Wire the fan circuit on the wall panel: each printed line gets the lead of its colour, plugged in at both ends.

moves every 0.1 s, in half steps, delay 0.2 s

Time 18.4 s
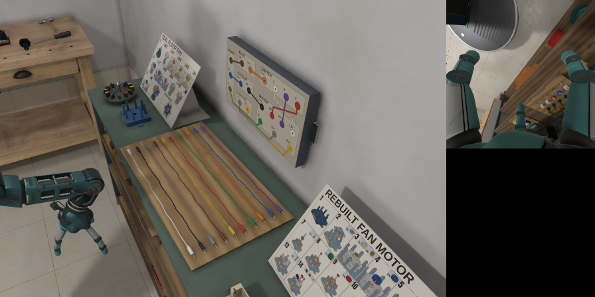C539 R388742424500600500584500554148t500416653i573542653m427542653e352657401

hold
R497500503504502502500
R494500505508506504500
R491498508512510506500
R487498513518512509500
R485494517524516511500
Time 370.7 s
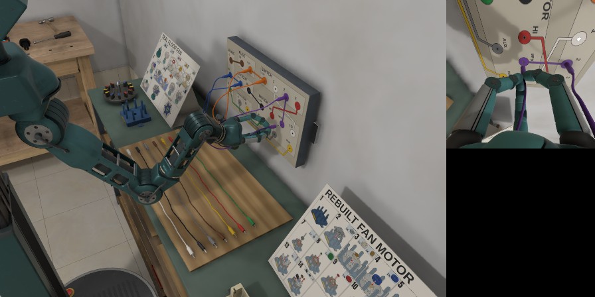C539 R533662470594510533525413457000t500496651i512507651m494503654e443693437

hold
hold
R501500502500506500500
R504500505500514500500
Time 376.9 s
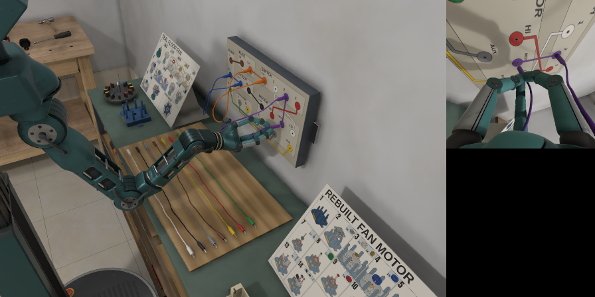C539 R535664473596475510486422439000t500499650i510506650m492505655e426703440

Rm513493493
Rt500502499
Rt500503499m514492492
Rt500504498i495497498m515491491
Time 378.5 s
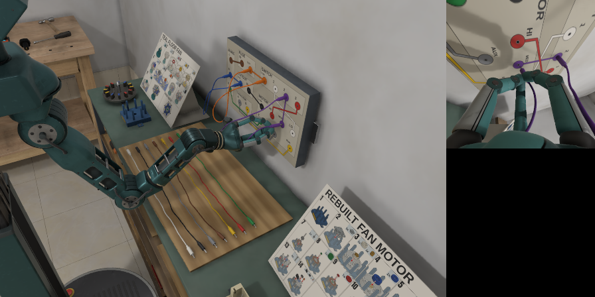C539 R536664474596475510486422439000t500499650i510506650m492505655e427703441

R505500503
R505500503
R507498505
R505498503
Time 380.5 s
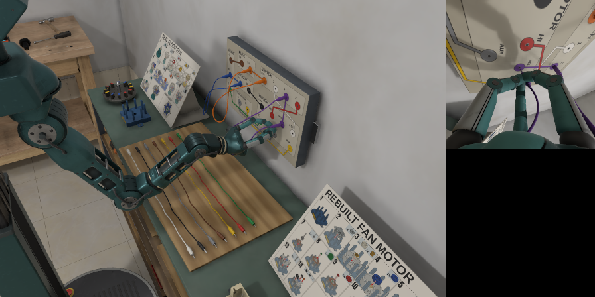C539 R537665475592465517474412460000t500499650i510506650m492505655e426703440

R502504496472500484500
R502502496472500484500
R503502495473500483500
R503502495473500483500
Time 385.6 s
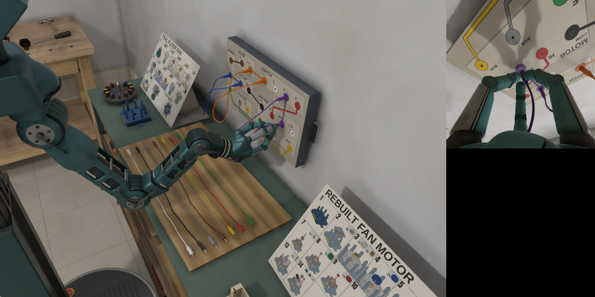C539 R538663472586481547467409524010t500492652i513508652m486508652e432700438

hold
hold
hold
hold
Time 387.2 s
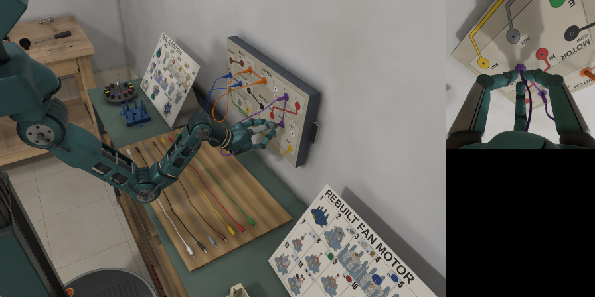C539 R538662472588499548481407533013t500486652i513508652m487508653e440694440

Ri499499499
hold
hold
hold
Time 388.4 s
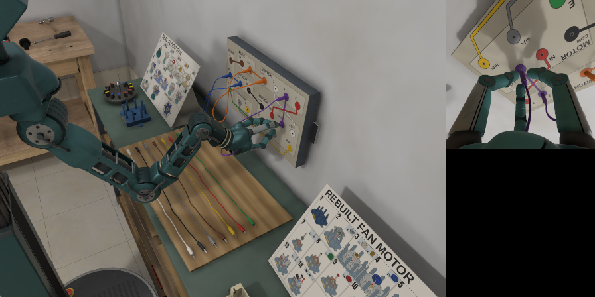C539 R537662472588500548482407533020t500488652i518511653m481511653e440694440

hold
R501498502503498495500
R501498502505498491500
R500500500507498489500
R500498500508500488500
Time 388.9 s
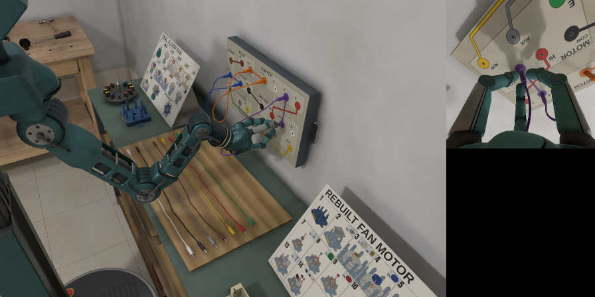C539 R538661473587498549480407532019t500487652i517510653m483510653e440695440

R500498500508500488500
R500500500507498489500
hold
R500500500500500497500
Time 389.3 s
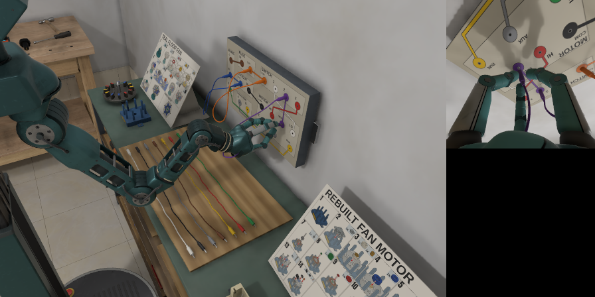C539 R538661473586488549472408527019t500487652i517510653m483510653e437697439

hold
R500500500
hold
hold
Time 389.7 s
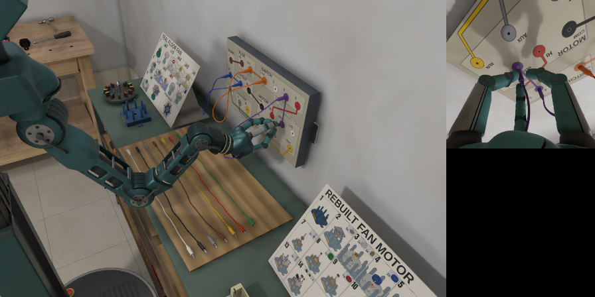C539 R538661473586485549469408526019t500487652i517510653m483510653e435698438

hold
Rt500503500i497498500m503498500
Ri495497500m505497500
Rt500502500
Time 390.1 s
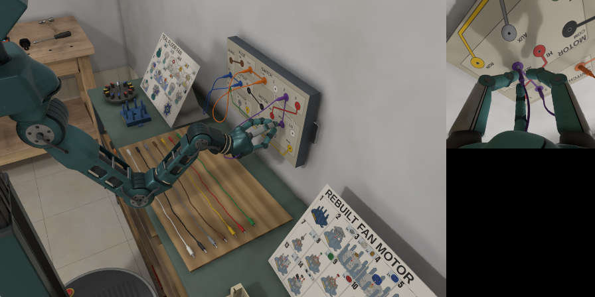C539 R538661473586485549469408526018t500488652i517510653m483510653e435698438

Ri495497500m505497500
Ri495497500m505497500
Rt500504498i495497497m506497497
Rt500511495i488493492m513493492
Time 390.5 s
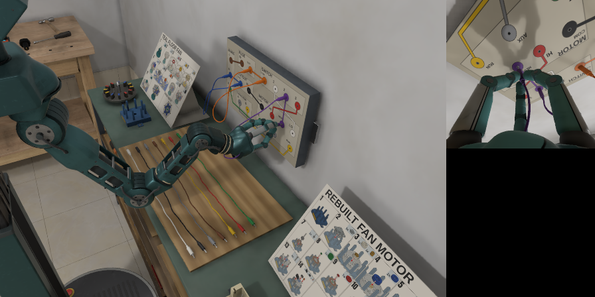C539 R538661473586485549469408526009t500490653i512507653m487507653e435698438

Rt500514493i484491489m517490489
Rt500512494i486492491m515492491
Ri486492492
Rt500510495i487492492m514492492
hold
Rt500509495m513492492
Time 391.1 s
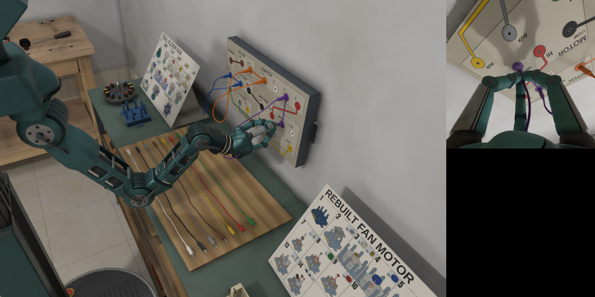C539 R538661473586485549469408526005t500493652i511506652m489506652e435698438

Ri488493493
Rt500509496m512493493
R500500500496500508500
R501502502491502515500
R501502502490502516500i489493494
R501502502490500516500t500508496i490494494m511494494
R503502503493500511500t500507496i490494495m510494495
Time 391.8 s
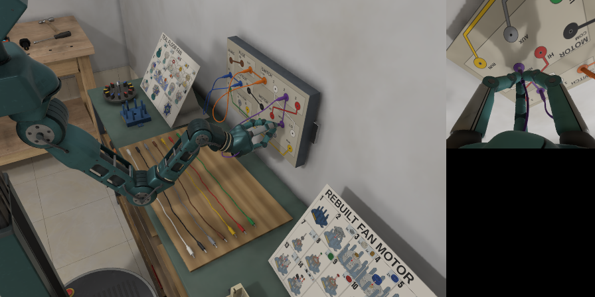C539 R538661473587493549476408529005t500493652i511506652m489506652e437697439

R507502505i491495495m509495495
R508504507
R509502505i490494495m510494495
R511502507t500508496i488493494m512493494
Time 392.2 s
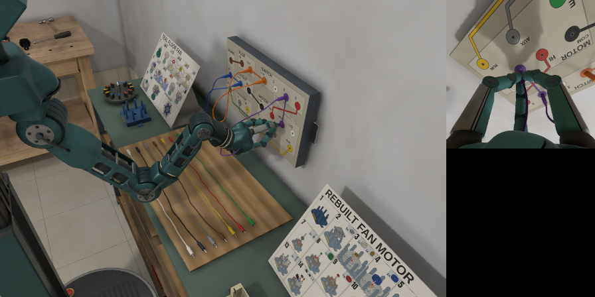C539 R538662473587499549481407533005t500493652i511506652m489506652e441694440

Rt500509495i486492492m514492492
R508502507
hold
Rt500509495
Rt500510495i485492492m515492492
Ri485491491m515491491
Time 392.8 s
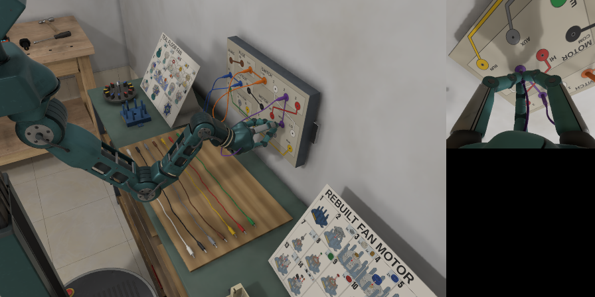C539 R539662473587500549481407533005t500493652i511506652m489506652e441694440

hold
Rm515492492
R508506504
R507508502t500509495i486492492m514492492
R508508504
R509506505
R511502507i487493493m513493493
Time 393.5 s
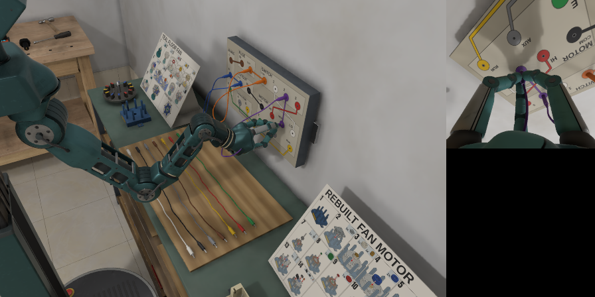C539 R539662473587499549481407533005t500493652i511506652m489506652e441694440

R512502508
R515502509
R517504512
R517504512i486493492m514493492
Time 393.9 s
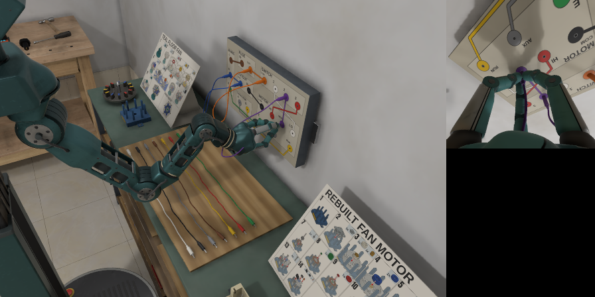C539 R540662473587499549481407533005t500494651i511506652m489506652e441693440

R519504513i485492492m515492492
R517502512t500508496i484492491m517491491
Rt500509495i482491489m518491489
Rt500511494
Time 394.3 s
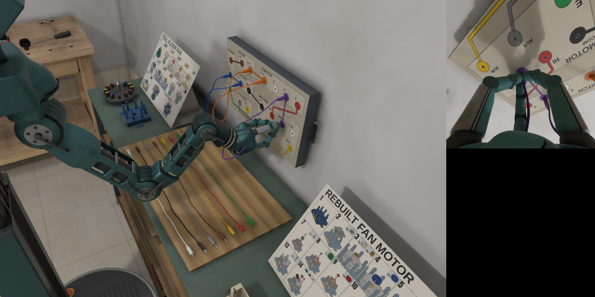C539 R540663474587500549481407533004t500495651i511506652m489506652e442693441

hold
Rt500511494i482489489m518489489
Rt500512493i481489488m519489488
hold
R508502507
R498502501
R497502500i480489488m520489488
R496502498
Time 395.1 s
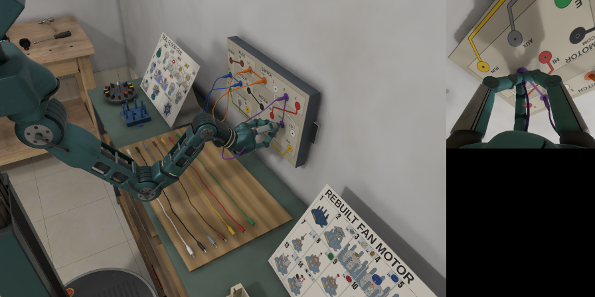C539 R540663473587500549481407533003t500495650i511506651m489506652e442693440

R496500498
Rt500511494i481489488m519489488
Rt500510494i483490489m518490489
Rt500509495i484491490m516491490
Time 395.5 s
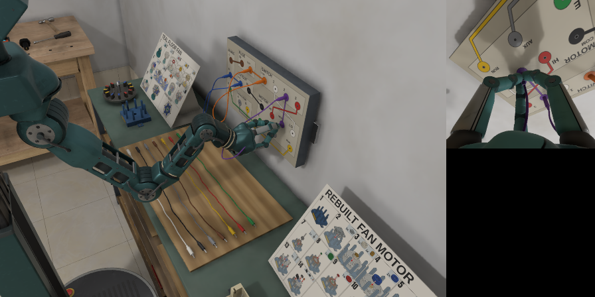C539 R540663473587500549481407533003t500495650i511506652m489506652e441694440

Rt500508495i485492491m515492491
Rt500507496i486492492m514492492
Rt500506497i489494494m511494494
Rt500502499i496498498m504498498
Rt500499500i501500500m499500500
hold
Rt500498500i501501500m499501500
Rt500498499i501501499m498501499
Rt500494500i503502499m497502499
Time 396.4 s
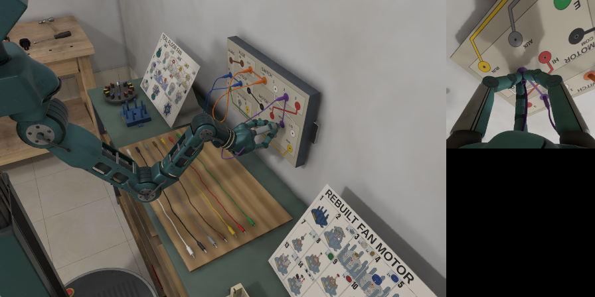C539 R540663473587500549481407533008t500493651i513507653m487507653e441694440

Rt500492501m497502500
Ri502501500m498501500
Rt500496501i500500501m501500500
R497500500
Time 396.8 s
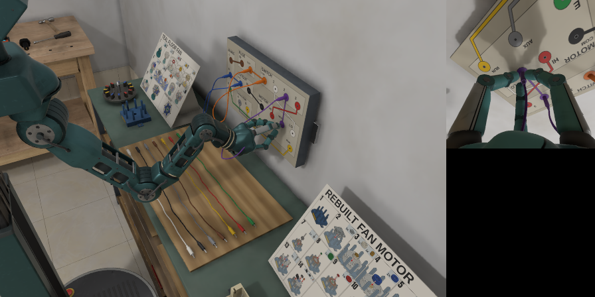C539 R540663473587500549481407533016t500486652i515509652m484509652e441694440

R489496496
R482492494t500499500
R485494494
hold
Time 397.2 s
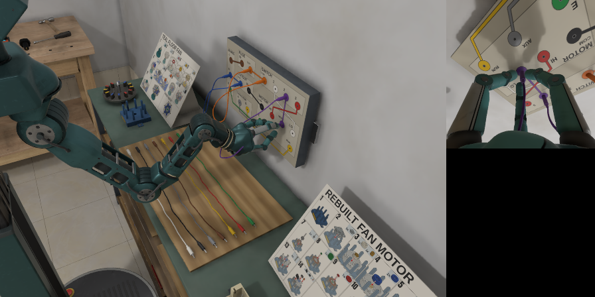C539 R538662473587500549481407533017t500484652i515509653m485509652e441694440

hold
hold
hold
hold
Rt500504500i495497499m503498500
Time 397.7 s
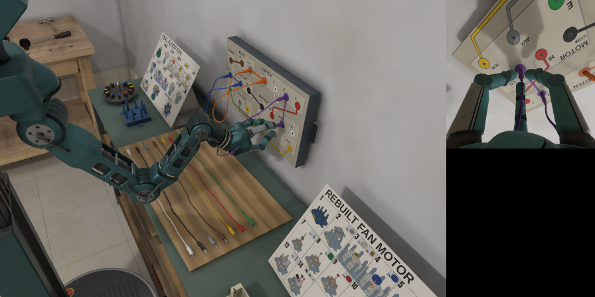C539 R537662472587500549481407533018t500483652i515509653m485509652e440695440

R502500499
Rt500504500m503498500
Rt500504500i497498500m504498500
hold
Rt500506497i492495496m508496496
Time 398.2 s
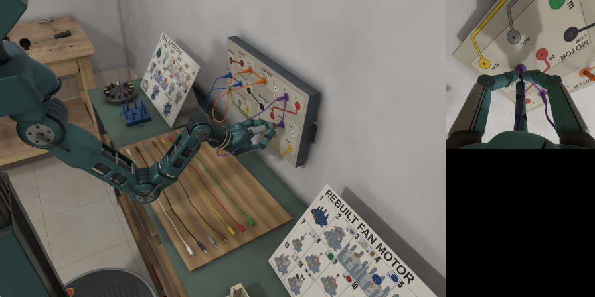C539 R537662472587500549481407533009t500488652i510506652m488507652e440695440

R504500502t500513492i482490488m517490488
R509502505t500518489i475486481m524486482
R515502509t500513493i480489486m519489487
R519500513t500517490i476486482m524486482
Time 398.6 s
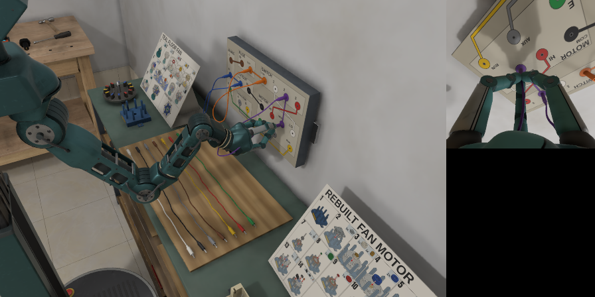C539 R537662472587500549481407533001t500493650i508504651m491505651e440694440

R525502518i475485481m525486481
R532504520
R532502520
R529500517t500517490i475485481m525485481
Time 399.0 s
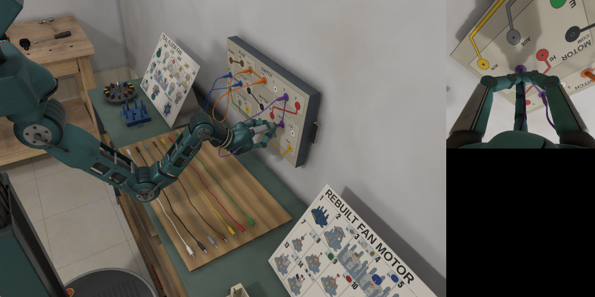C539 R539662473587500549481407533000t500494650i507504650m491505651e441694440

Rt500518489i474485480m526485480
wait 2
R515500509
R501500502
R499500498
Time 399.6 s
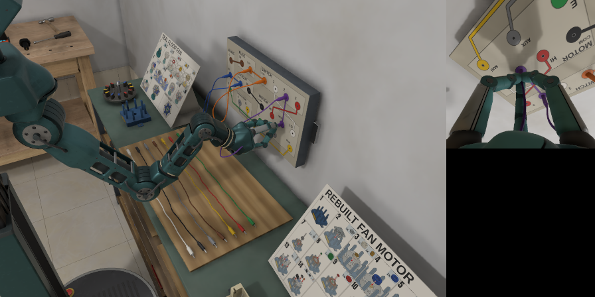C539 R539662473587500549481407533000t500494649i507504650m492505650e441693440

R497500500
R497498500
Rt500517489i475486481m525486481
Rt500516490i476486482m524486482
